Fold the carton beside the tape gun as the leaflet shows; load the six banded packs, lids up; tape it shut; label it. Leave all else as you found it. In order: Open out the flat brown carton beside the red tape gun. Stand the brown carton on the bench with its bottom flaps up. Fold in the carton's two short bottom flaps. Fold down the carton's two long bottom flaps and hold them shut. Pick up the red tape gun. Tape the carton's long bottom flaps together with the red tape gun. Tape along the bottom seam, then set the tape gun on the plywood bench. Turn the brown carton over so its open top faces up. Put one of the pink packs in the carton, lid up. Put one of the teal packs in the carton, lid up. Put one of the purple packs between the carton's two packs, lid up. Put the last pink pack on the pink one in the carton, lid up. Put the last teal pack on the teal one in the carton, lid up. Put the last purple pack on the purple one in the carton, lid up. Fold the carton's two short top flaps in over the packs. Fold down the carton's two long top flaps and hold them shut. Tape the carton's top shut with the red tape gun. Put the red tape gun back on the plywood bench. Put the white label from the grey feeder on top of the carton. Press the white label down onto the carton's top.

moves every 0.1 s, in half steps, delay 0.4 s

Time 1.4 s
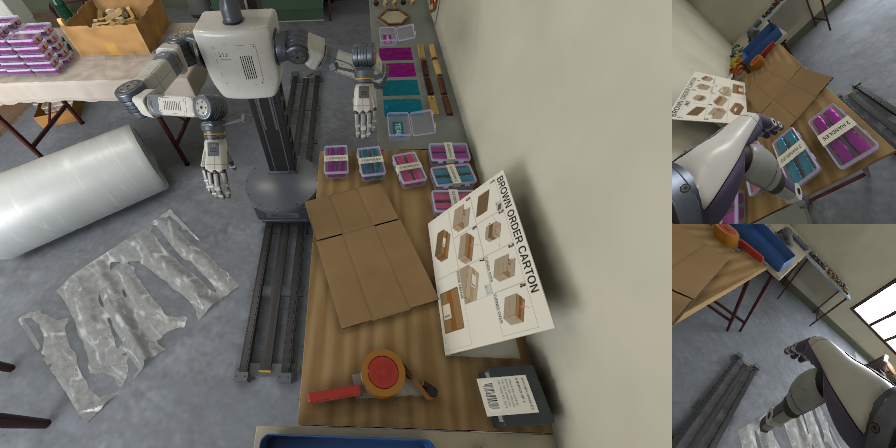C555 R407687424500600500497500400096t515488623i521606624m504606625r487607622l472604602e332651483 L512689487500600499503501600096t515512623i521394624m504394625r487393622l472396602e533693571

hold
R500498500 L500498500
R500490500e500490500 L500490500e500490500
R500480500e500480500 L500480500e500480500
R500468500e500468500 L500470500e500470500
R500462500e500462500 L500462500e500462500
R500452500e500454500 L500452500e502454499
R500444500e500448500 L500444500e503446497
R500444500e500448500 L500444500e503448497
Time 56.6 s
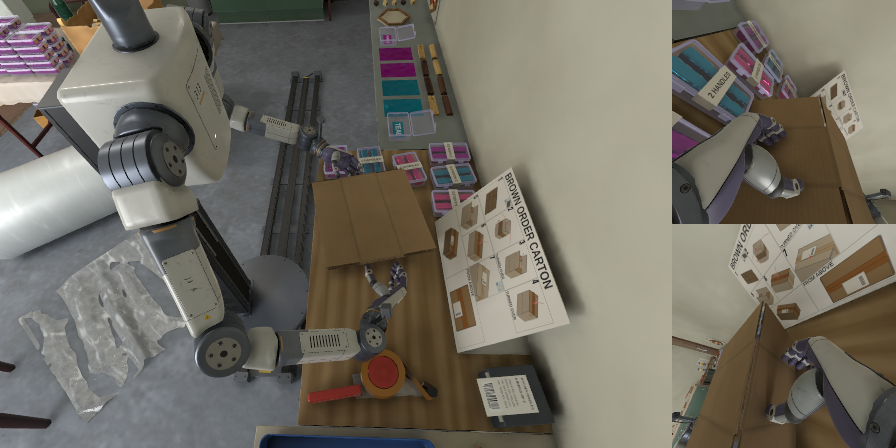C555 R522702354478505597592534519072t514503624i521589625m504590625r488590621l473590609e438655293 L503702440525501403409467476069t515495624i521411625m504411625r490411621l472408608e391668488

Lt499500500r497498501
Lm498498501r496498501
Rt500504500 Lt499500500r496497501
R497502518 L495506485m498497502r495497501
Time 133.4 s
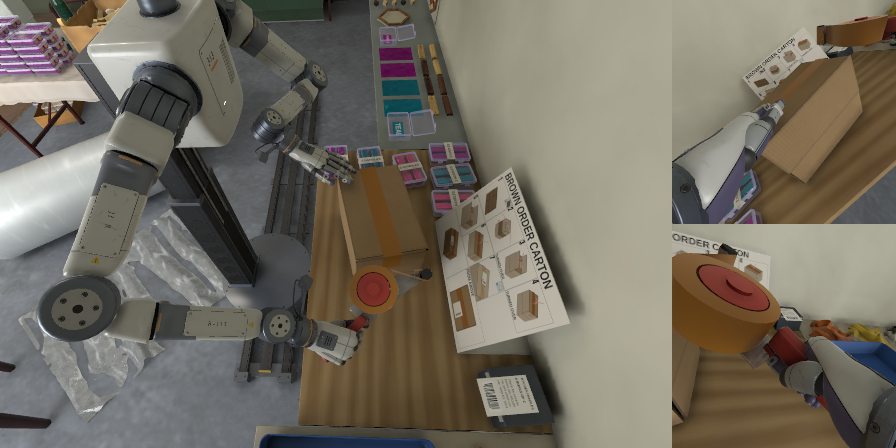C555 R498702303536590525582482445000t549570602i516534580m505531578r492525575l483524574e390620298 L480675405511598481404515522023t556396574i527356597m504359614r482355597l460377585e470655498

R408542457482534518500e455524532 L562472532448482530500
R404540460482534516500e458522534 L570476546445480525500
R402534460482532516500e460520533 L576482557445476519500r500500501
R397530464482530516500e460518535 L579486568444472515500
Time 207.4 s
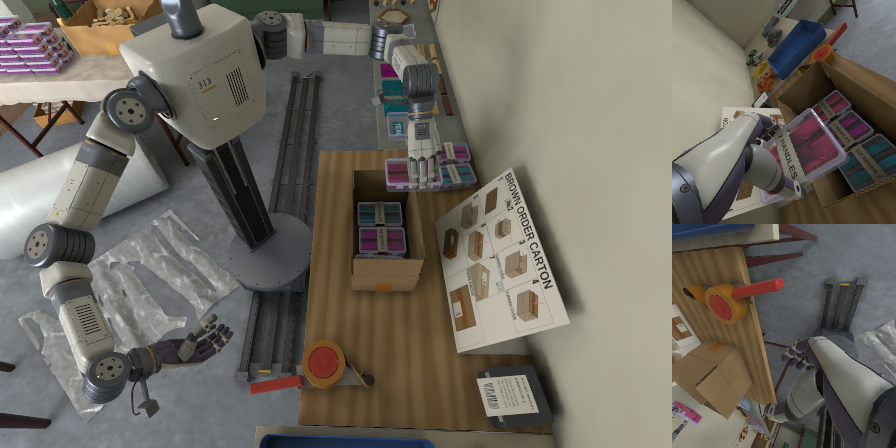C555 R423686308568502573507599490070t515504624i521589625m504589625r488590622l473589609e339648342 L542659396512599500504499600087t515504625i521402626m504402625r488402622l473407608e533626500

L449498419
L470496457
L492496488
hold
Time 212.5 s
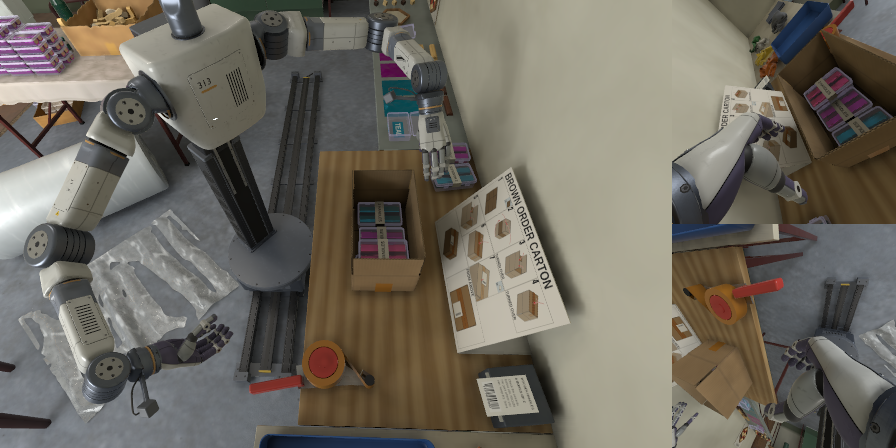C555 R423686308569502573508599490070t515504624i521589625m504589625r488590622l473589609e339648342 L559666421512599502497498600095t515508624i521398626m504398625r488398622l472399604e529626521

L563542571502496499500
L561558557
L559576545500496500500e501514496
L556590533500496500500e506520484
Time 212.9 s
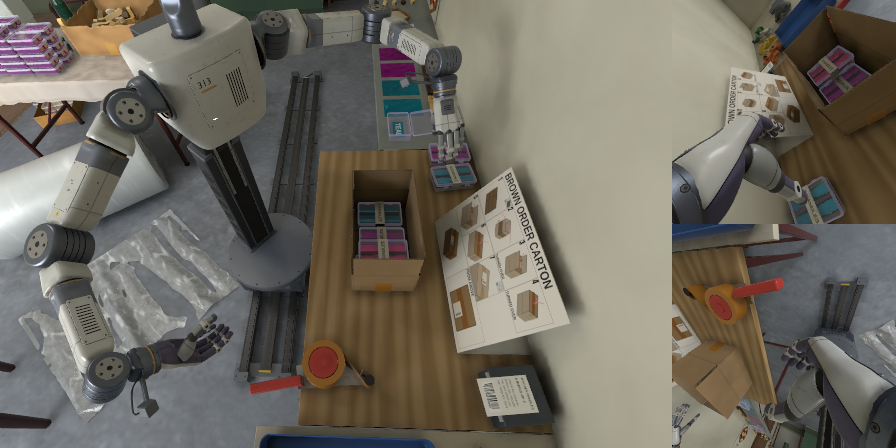C555 R423686308569502573508599490070t515504624i521589625m504589625r488590622l473589609e339648342 L570668436512599503495498600095t515508624i521398626m504398625r488398622l472399604e526624529

L556600525
L552606522502498499500
L543586516502498499500
L524546510
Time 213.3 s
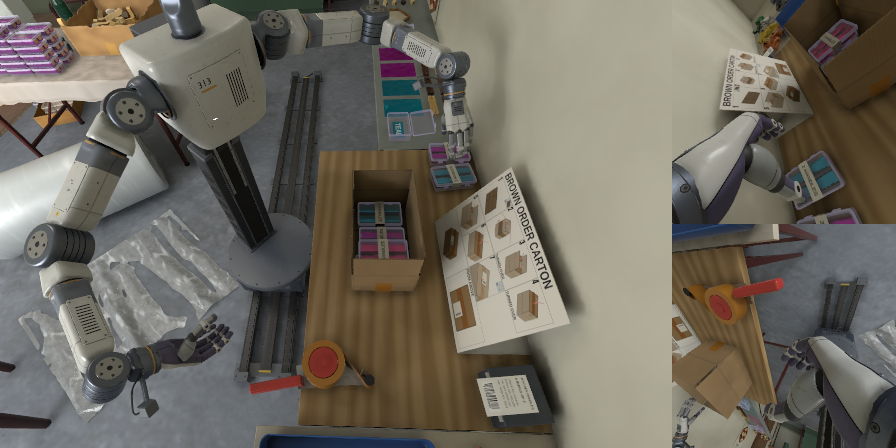C555 R423686308569502573507599490070t515504624i521589625m504589625r488590622l473589609e339648342 L583682448512599503492498600095t515508624i521398626m504398625r488398622l472399604e525627531

L507512502
hold
hold
hold
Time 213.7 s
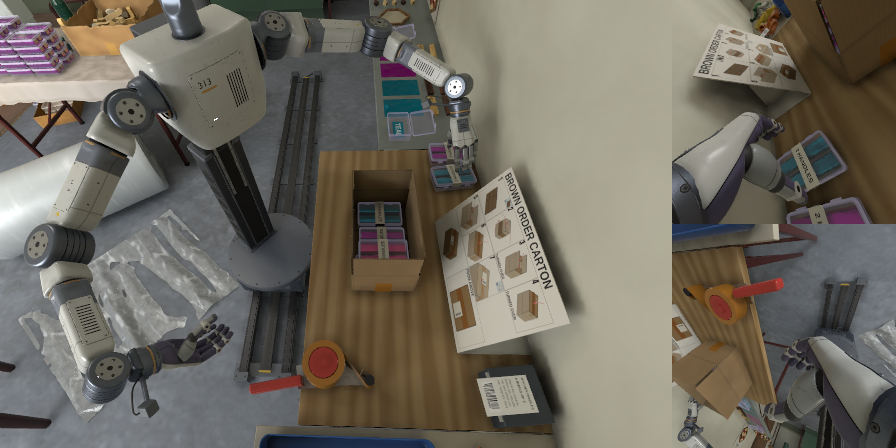C555 R423686308569502573507599490070t515504624i521589625m504589625r488590622l473589609e339648342 L592698451511599504491497600095t515508624i521398626m504398625r488398622l472399604e526633525

hold
L518536499t500504499i500496499m500496500r500495500l500496498
L533570498500502500500
L529590498
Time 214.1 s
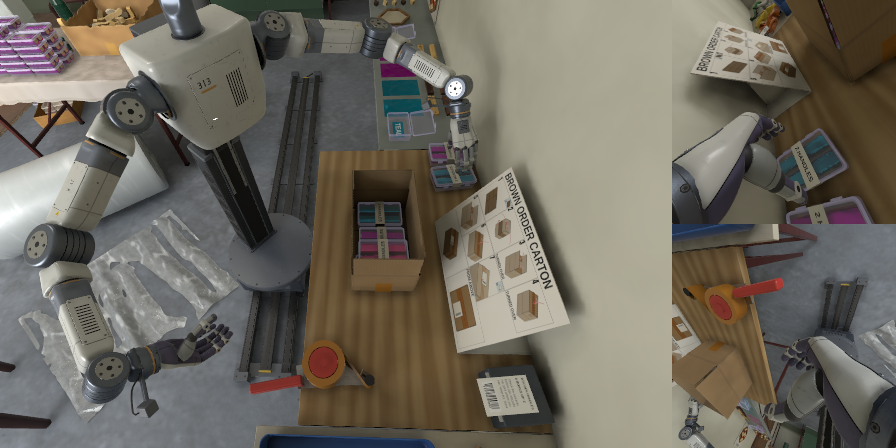C555 R423686308569502573508599490070t515504624i521589625m504589625r488590622l473589609e339648342 L592698451512599504491497599095t515508624i521398626m504398625r488398622l472399604e526633525

L518580497
L504566501
L500550500
L498530501
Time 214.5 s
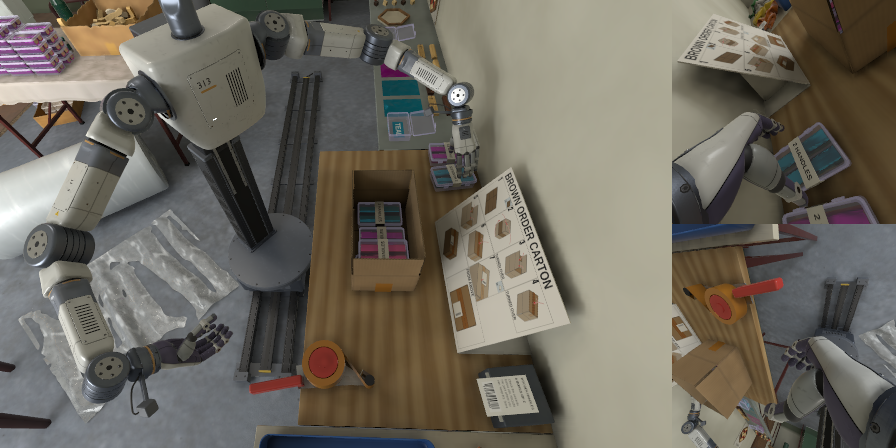C555 R423686308569502573507599490070t515504624i521589625m504589625r488590622l473589609e339648342 L596708450511599504491497600096t515512623i521396625m504394625r488393622l472396603e527639518

L500514500
hold
hold
hold
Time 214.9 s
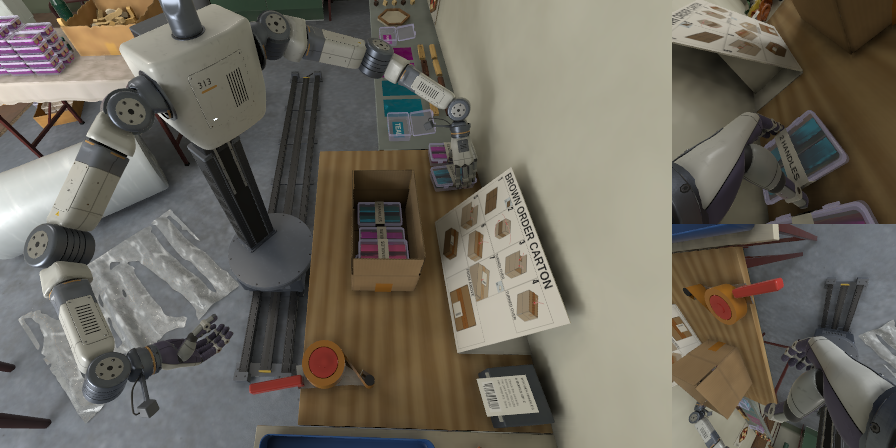C555 R423686308569502573508599490070t515504624i521589625m504589625r488590622l473589609e339648342 L596719450512599504491497600096t515512623i521396625m504394625r488393622l472396602e526645513

hold
L500500500t500493501i500501500m500506500r500506500l500505503
Lt500487501m500512500r500512500l500509505
Lt500486501m500512500l500509505
Lt500498502i500499500m500511500r500510499l500508504
Lt501491504i500504501m500499500r500499500l500499500
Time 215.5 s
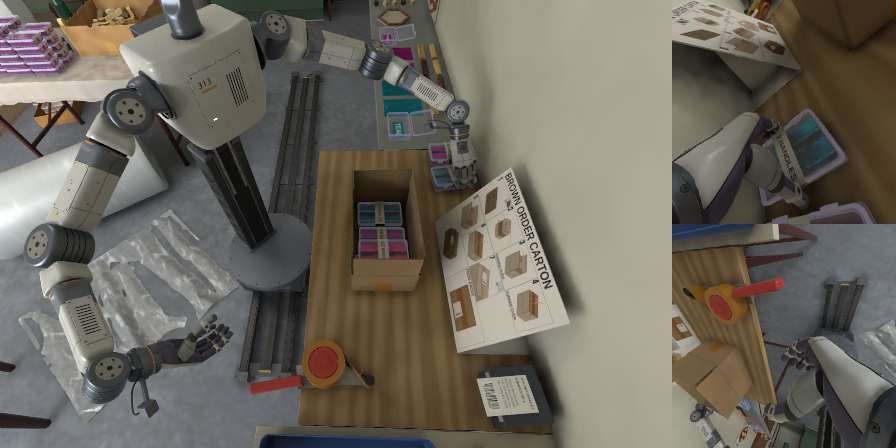C555 R423686308569502573507599490070t515504624i521589625m504589625r488590622l473589609e339648342 L596719450512599504491497600096t515511623i521396625m504395625r488394622l472397603e526645513

Lt501490505r499500500
Lt500486504i500504501m500498500
Li500503501m500501500r500501500
hold
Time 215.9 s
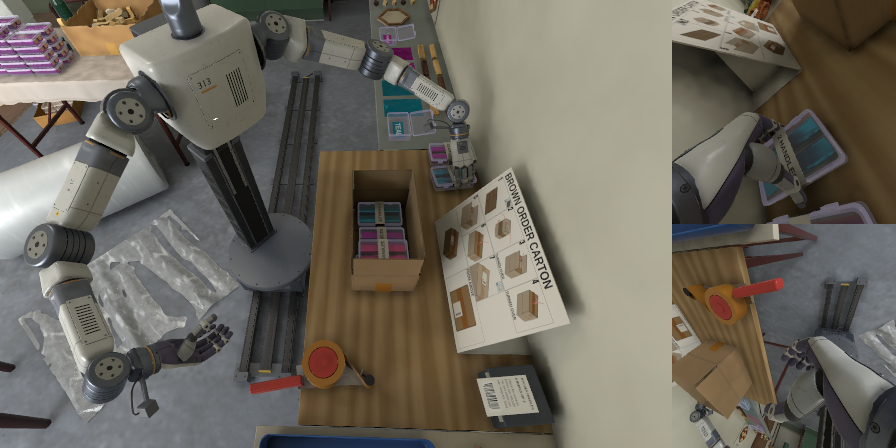C555 R423686308569502573508599490070t515504624i521589625m504589625r488590622l473589609e339648342 L596719450512599505491496600095t515511623i521398625m504404625r488404621l472407608e526645513

Li500505501
hold
Lt499488502i500507502m500503500r500503500
L499494498t499487502i500507502m500505501l500499500
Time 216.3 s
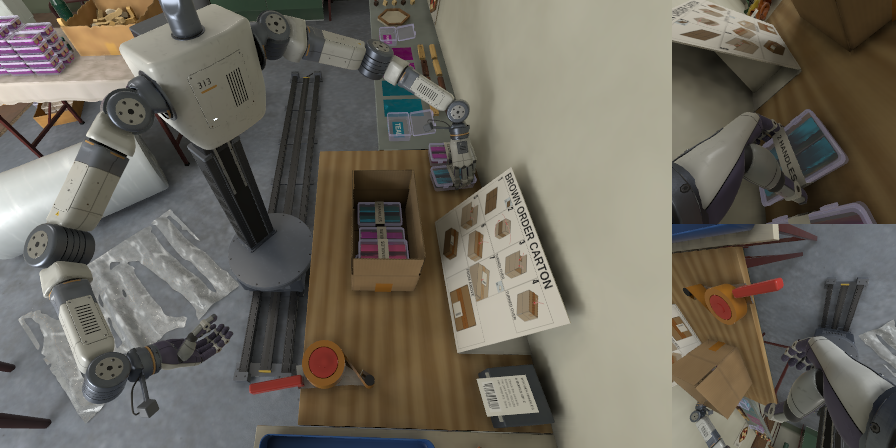C555 R423686308569502573508599490070t515504624i521589625m504589625r488590622l473589609e339648342 L596719451512599504491497600092t515507624i521398626m504402625r487403622l473405607e526645513

L496464499t499486502e502474522
L489430499t499485502i500510502r500504501e506456540
L480404496t499483502
L467398489t499482502m501505500r500505501
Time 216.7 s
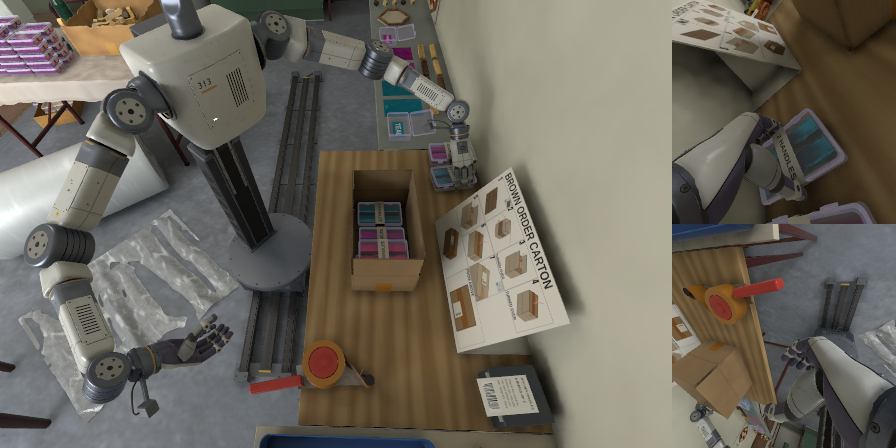C555 R423686308569502573507599490070t515504624i521589625m504589625r488590622l473589609e339648342 L596719450512599504491497600091t515506625i521398626m504402625r487403621l473404607e526645513

L457396484500502500500
L452396481t499481502i500508502m501507500r500504500
L448396478500504500500
L448396478
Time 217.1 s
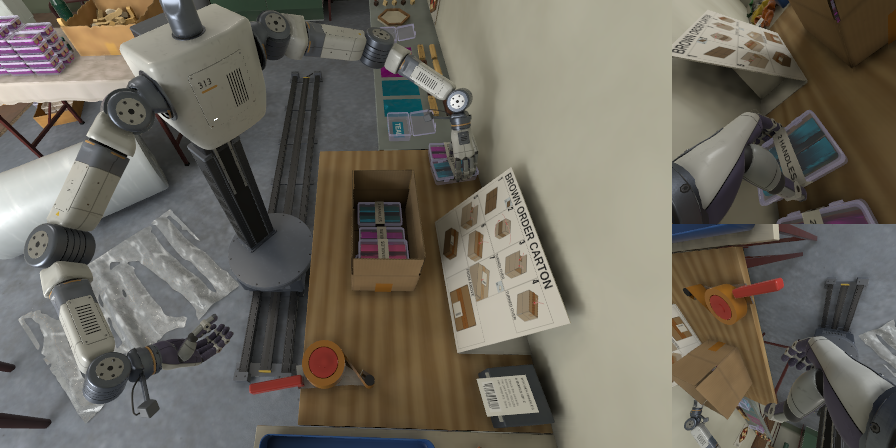C555 R423686308569502573507599490070t515504624i521589625m504589625r488590622l473589609e339648342 L594706450512599504491497600088t515505625i521401626m504402626r487403622l473404606e526638519

L445398477499504502500r500505501
L446402474
L444412467501504502500e502470506
L441424457500504500500
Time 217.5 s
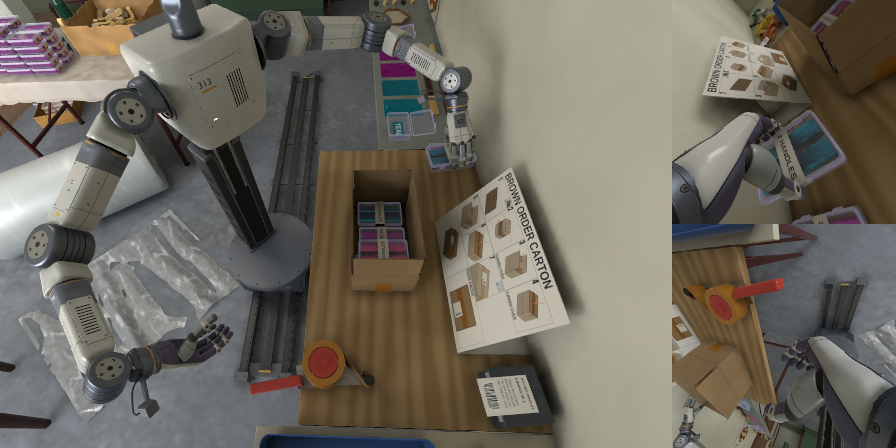C555 R423686308569502573507599490070t515504624i521589625m504589625r488590622l473589609e339648342 L583684446513599504493496600088t515505625i521400626m504402626r487402621l473404606e525628530

L436442446
L434456439500504500500
L430472427
L426482420501504502500
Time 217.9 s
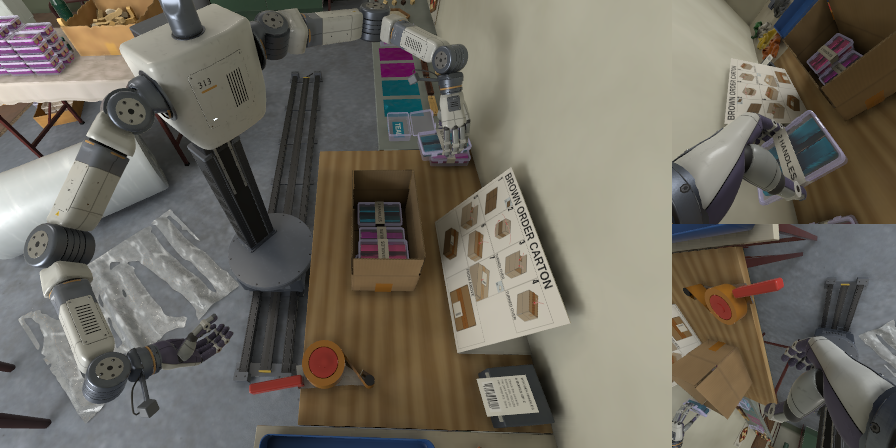C555 R423686308569502573507599490070t515504624i521589625m504589625r488590622l473589609e339648342 L574668441512599504495496600088t515505625i521400626m504402626r487403622l473404606e525624532

L424492414499504502500
L424494412498506501500
L423496410e518502436
L421496411500504500500
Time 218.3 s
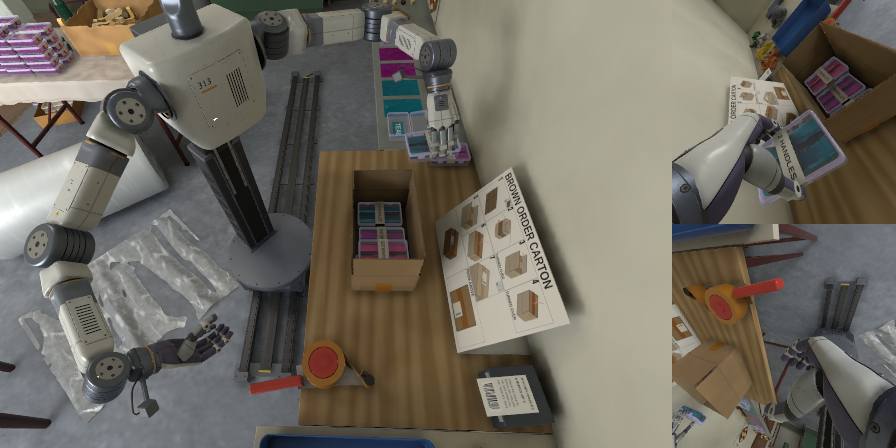C555 R423686308569502573507599490070t515504624i521589625m504589625r488590622l473589609e339648342 L561660429513599504497496600088t515505625i521400626m504402626r487403622l473404606e527622528

L421494411500504500500
L424496412500506500500
L423496410t499483502i499510502r501505501
L427496417500504500500
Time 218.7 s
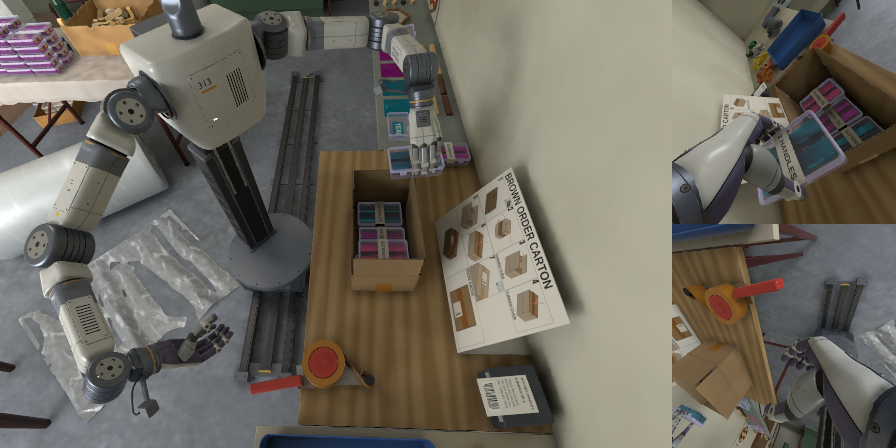C555 R423686308569502573507599490070t515504624i521589625m504589625r488590622l473589609e339648342 L546660412512599503500497600088t515505625i521400626m504402626r487403622l473404606e530624517

L452496444
L479498477
L499498498498500501500i500508502m500506500r500504500
L501498504
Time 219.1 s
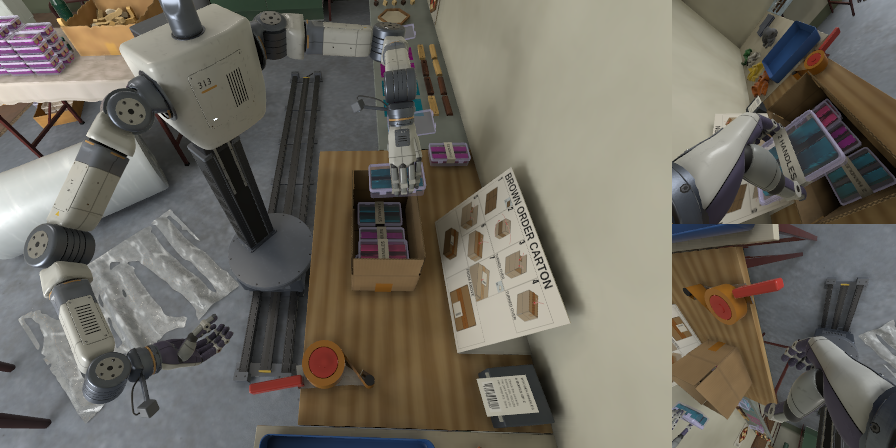C555 R423686308568502573507599490070t515504624i521589625m504589625r488590622l473589609e339648342 L531659395512599503503496600088t515505625i521401626m504403626r487403622l473404606e533625501

hold
L499522504
L500558508e497520518
L500594515e494532523
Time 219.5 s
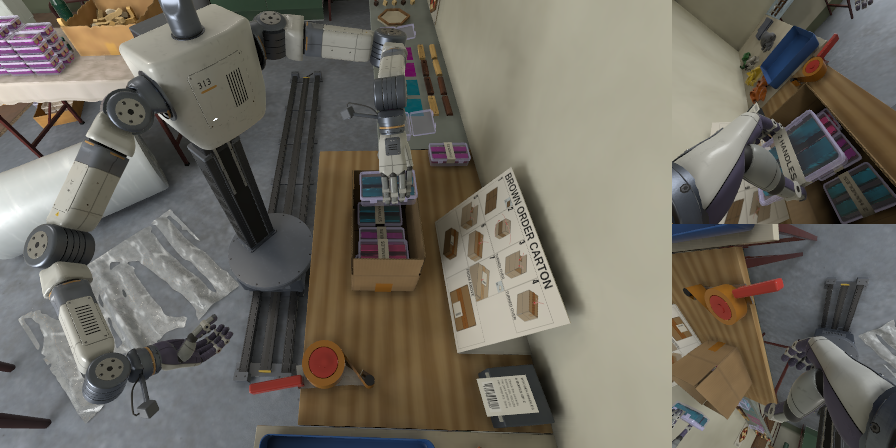C555 R423686308569502573507599490070t515504624i521589625m504589625r488590622l473589609e339648342 L527658390512599502504497600089t515505625i521400626m504403626r487403622l473404606e533626493

L501604518
L499606519
L499606519
L498602515
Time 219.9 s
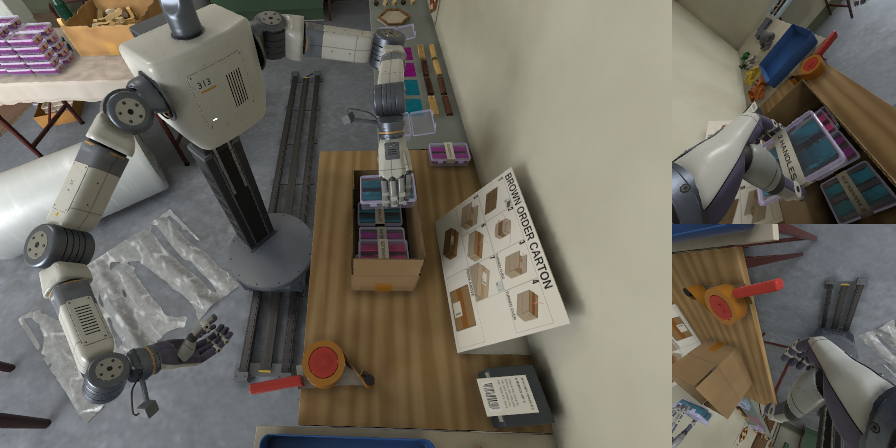C555 R423686308569502573508599490070t515504624i521589625m504589625r488590622l473589609e339648342 L527668391512599503504497600089t515505625i521400626m504403626r487403622l473404606e532629496

L500594513
L501584510
L500576508
L499562504500502500500e494518500
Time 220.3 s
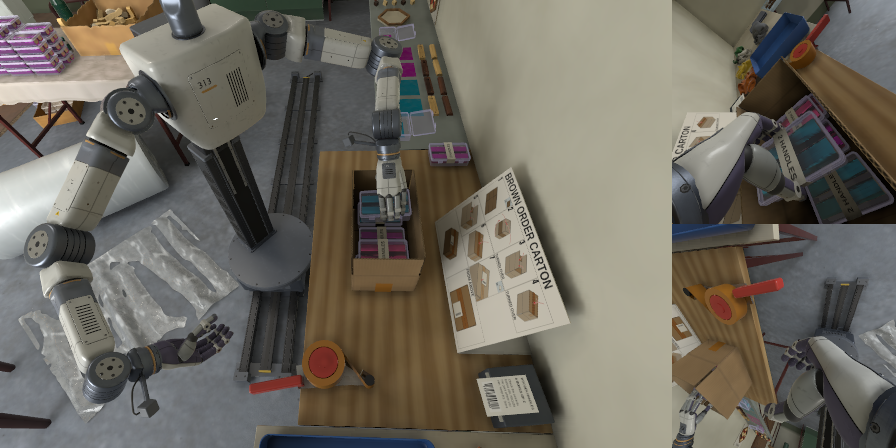C555 R423686308569502573507599490070t515504624i521589625m504589625r488590622l473589609e339648342 L527688395512599502504497600089t515505625i521400626m504403626r487403622l473404606e530637500

L499548502
L499528502
L499514502
hold
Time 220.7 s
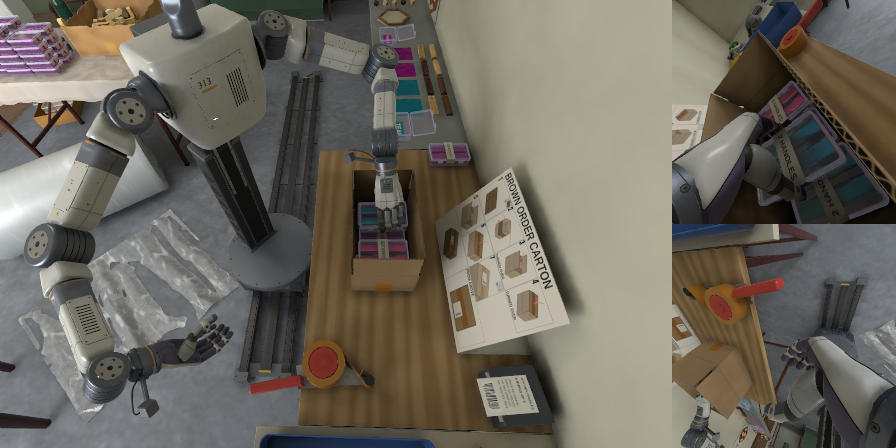C555 R423686308569502573507599490070t515504624i521589625m504589625r488590622l473589609e339648342 L527702396512599502504497600089t515505625i521400626m504403626r487403622l473404606e529642501

hold
Lt500492501i500505501m500503500r500503500
Lt501500500i501500500m500501500r500501500
L501502498508500498500t500501500i500499500m500498500r500498500l500499499
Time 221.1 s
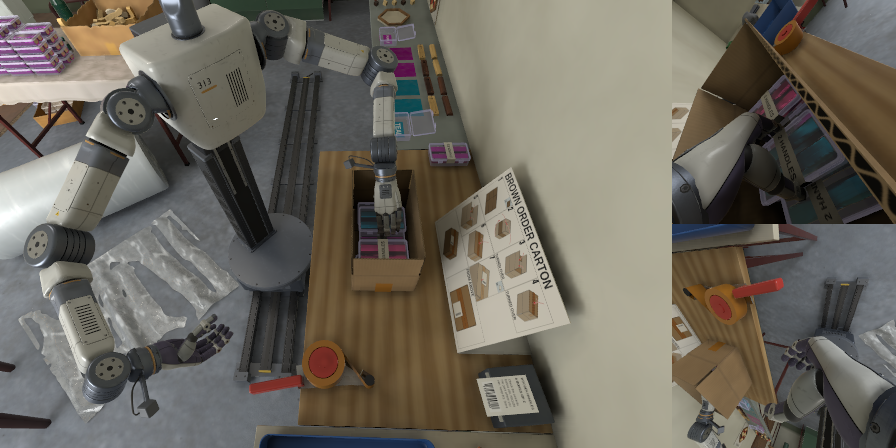C555 R423686308569502573508599490070t515504624i521589625m504589625r488590622l473589609e339648342 L527707396512599502505497600089t515505625i521400626m504403626r487403622l473404606e528644501

L500498494520500498500m500498500r500498500
L501494489533500498500
L500490485537500499500
L499490484535500498500
L498492480529500498500
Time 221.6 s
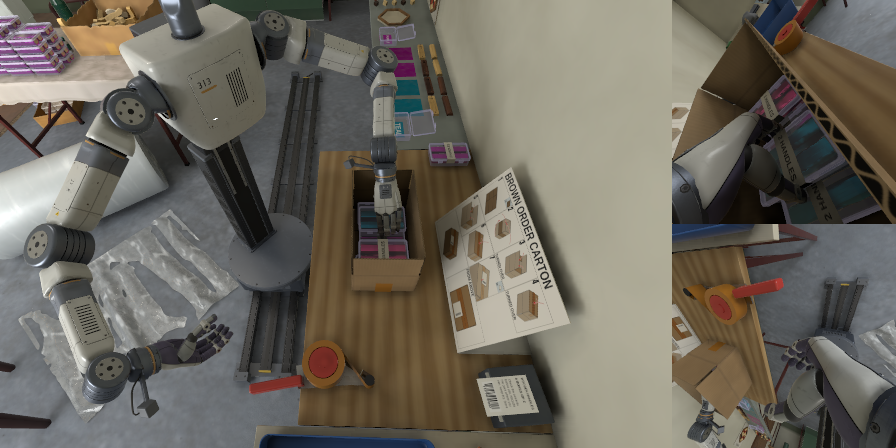C555 R423686308569502573508599490070t515504624i521589625m504589625r488590622l473589609e339648342 L527707396512599505505494600093t515508624i521399626m504402626r487402622l473404606e528644498

L498494473518500499500t500501500i500501501m500498500r500496500l500497499
L500496465t500501500i500502501m500497500
L498500459m500497500
L499500456m500497499
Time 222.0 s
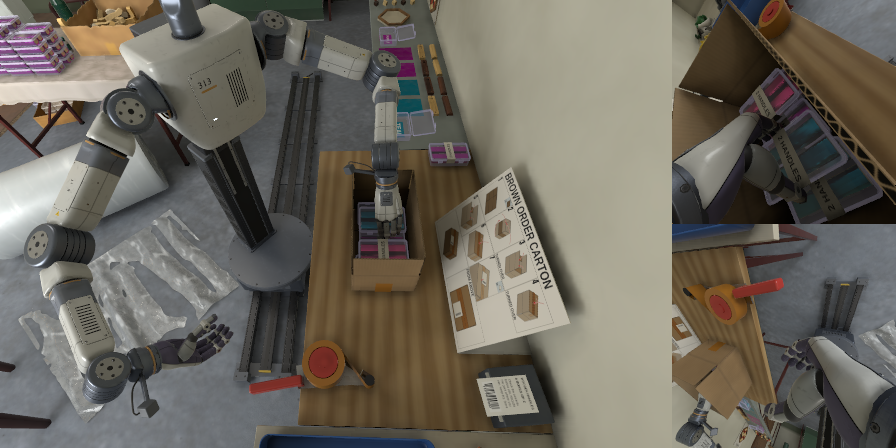C555 R423686308569502573507599490070t515504624i521589625m504589625r488590622l473589609e339648342 L527706395513596525505474597092t515507624i521399626m504401626r487402622l473403605e529641488

L499498482506500500500
L501492525518500499500
L504490561527500498500
L503490574529500498500i500499500l500499500
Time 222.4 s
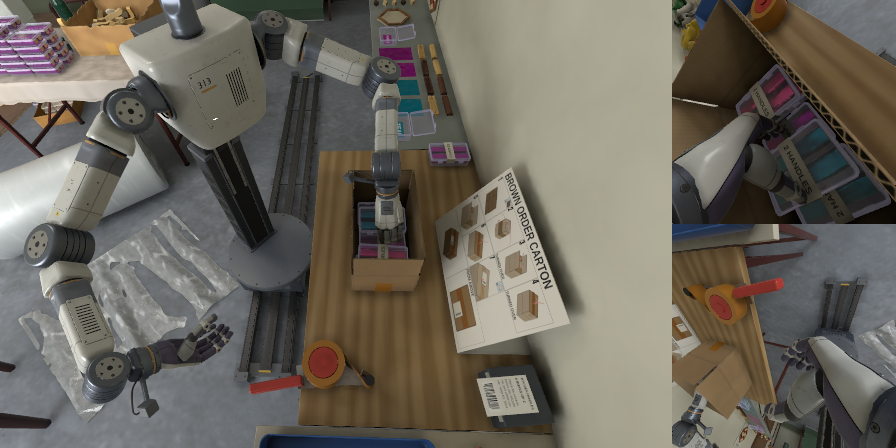C555 R423686308569502573507599490070t515504624i521589625m504589625r488590622l473589609e339648342 L527705389513593533505466594093t515508624i521401626m504400626r487398622l472400604e527641477

L504492568527500498500i500498499
L502492554523500499500t500501500e507484510
L503494545521500500500i500499500e507484508
L502496541519500501500
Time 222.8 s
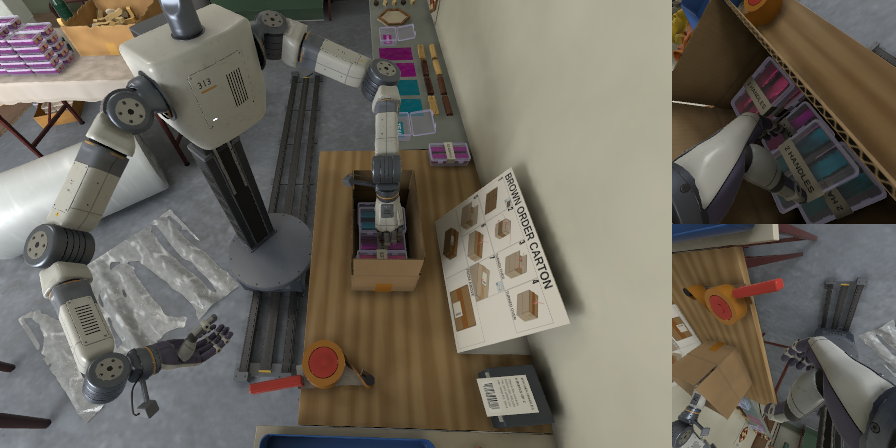C555 R423686308569502573507599490070t515504624i521589625m504589625r488590622l473589609e339648342 L527704392514590542504457590094t515508624i521401626m504398625r487398622l472400604e527639475

L501482525510500499500i500496499
L499458496496500499500
L498436471485500500500
L498426459480500502500
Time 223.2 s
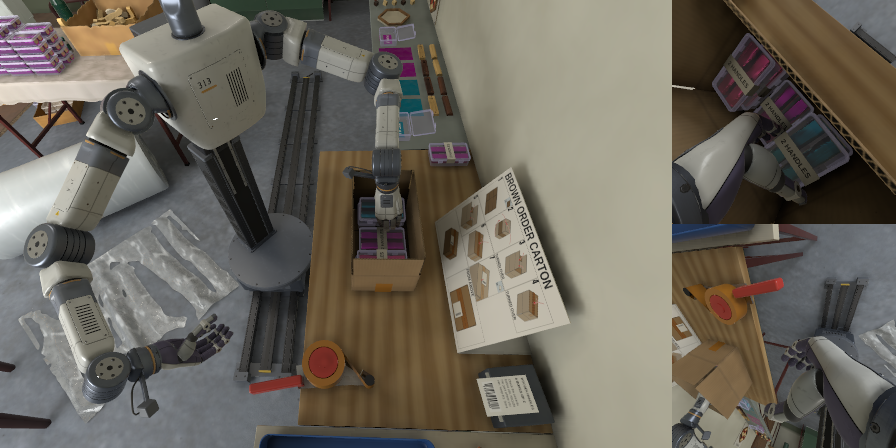C555 R423686308569502573508599490070t515504624i521589625m504589625r488590622l473589609e339648342 L527702404515582555504444583094t515509624i521402626m504398625r487398622l473400605e529636478

L500440465484500501500l499498499
L500468479
hold
hold
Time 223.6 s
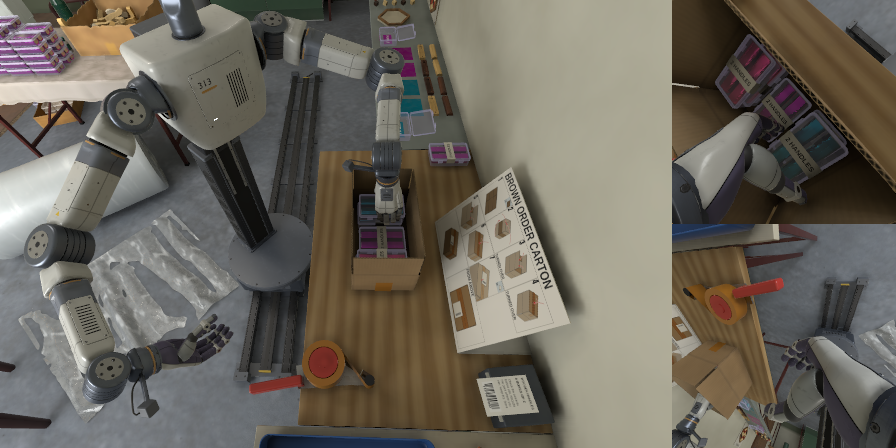C555 R423686308569502573507599490070t515504624i521589625m504589625r488590622l473589609e339648342 L527695404515582555504444583096t515508624i521398625m504397625r487398622l473400605e530634479

hold
L499456496496500501500
L500412494492500500500e509460508
L509390502490500501500e512450517
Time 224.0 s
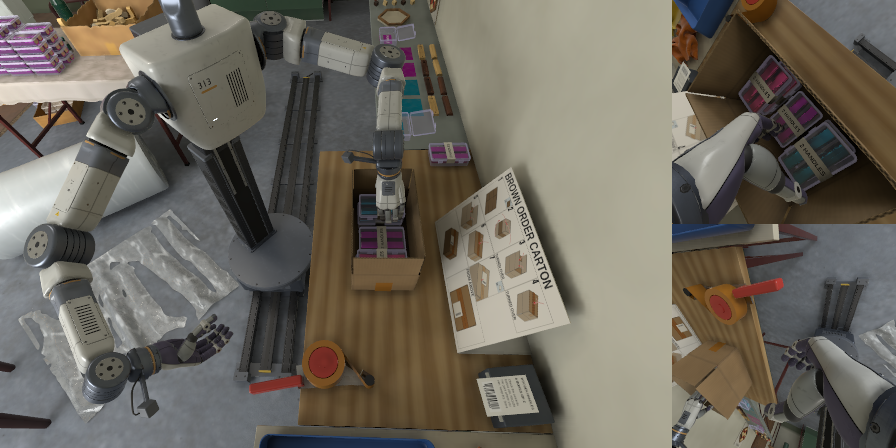C555 R423686308569502573507599490070t515504624i521589625m504589625r488590622l473589609e339648342 L527688400515586549504450586096t515509624i521398625m504397625r487398622l472399604e530631478

L520408519490500501500e512458532
L540438544490498501500
L556466567488498502500
L570488588486500502500
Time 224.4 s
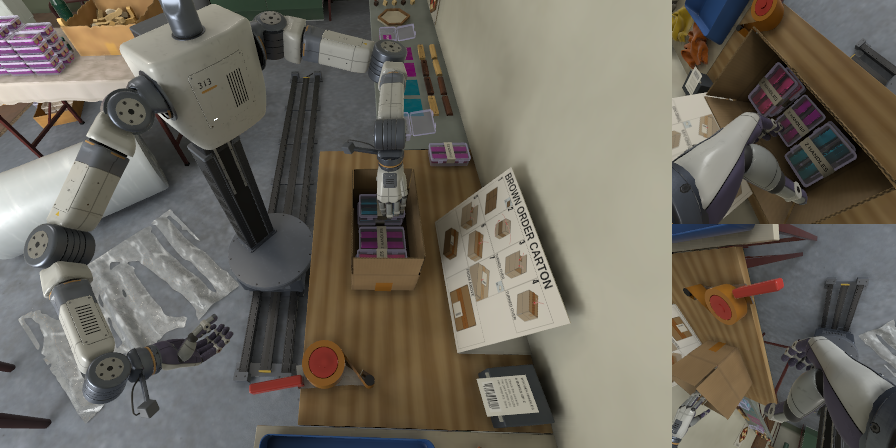C555 R423686308569502573508599490070t515504624i521589625m504589625r488590622l473589609e339648342 L527675399515588545504454589096t515509624i521398625m504397625r487398622l472399604e532625480

L575496597484500501500
L578500600484500501500
L576500598485500500500
L576500598485500500500e478490607
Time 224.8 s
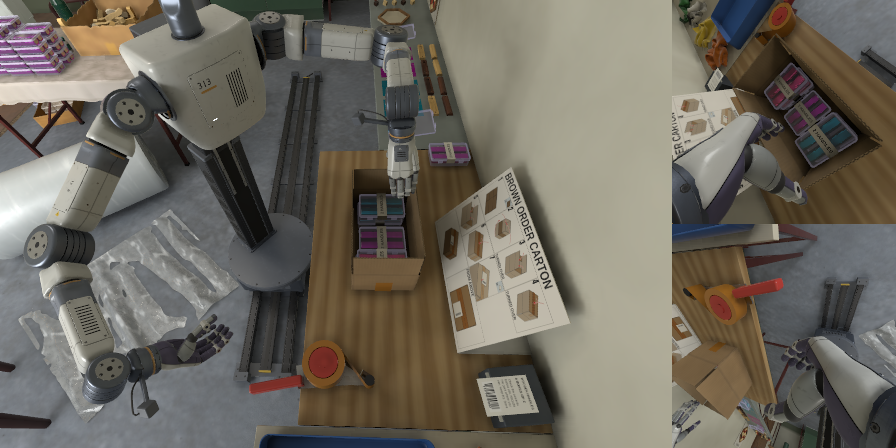C555 R423686308569502573508599490070t515504624i521589625m504589625r488590622l473589609e339648342 L535666407514591539504460591096t515509624i521398625m504397625r487398622l472399604e533622489

L576500598485500500500
L577498598484500501500
L576502598485500500500
L576506598485500500500
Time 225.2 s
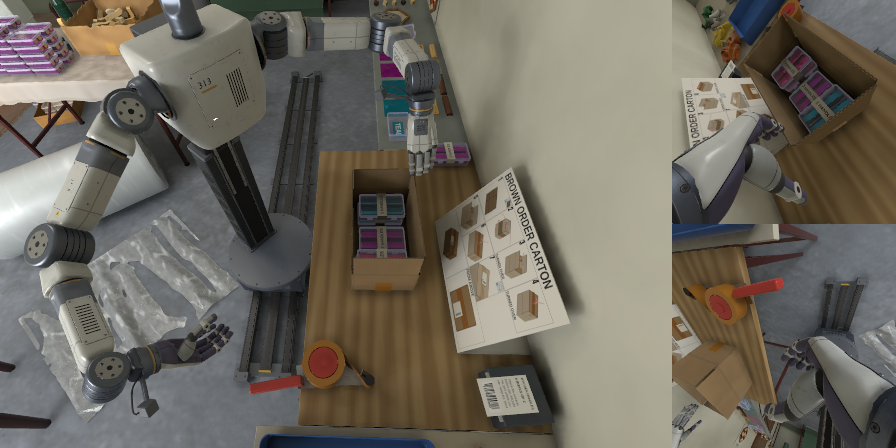C555 R423686308569502573508599490070t515504624i521589625m504589625r488590622l473589609e339648342 L552666428513595528504471596096t515509624i521398625m504397625r487398622l472399604e531623517

L574514595485500500500
L571524589485500500500
L565538583488500502500
L562554580488500502500
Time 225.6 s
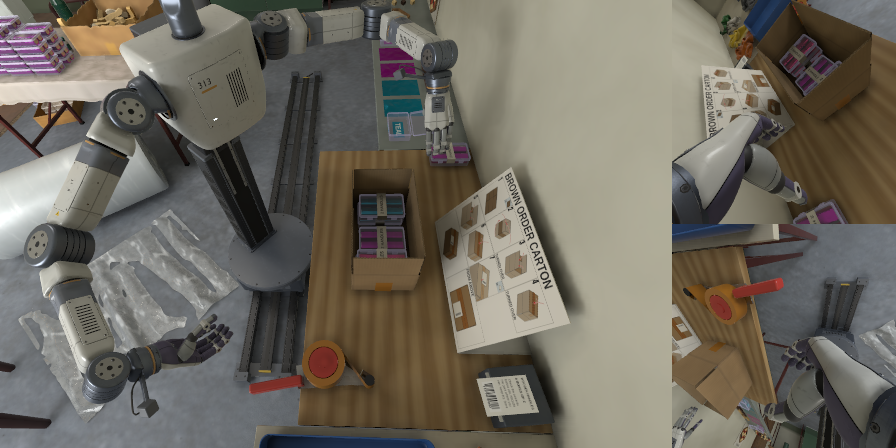C555 R423686308569502573508599490070t515504624i521589625m504589625r488590622l473589609e339648342 L566667447513597518504481598096t515509624i521398625m504397625r487398622l472399604e525621533

L557568573490500501500
L554580569489500499500
L551588566489500499500
L551592564489500499500e506526486
